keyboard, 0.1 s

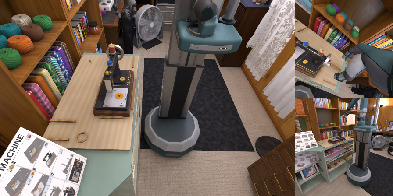R -97 335 839, 5 100 -1, -99 5 14, 60, tips 15 9 124, 21 84 126, 4 85 125. Base. Camera 1606, 2 75 66, 100 -2 0

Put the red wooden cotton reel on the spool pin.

> x1
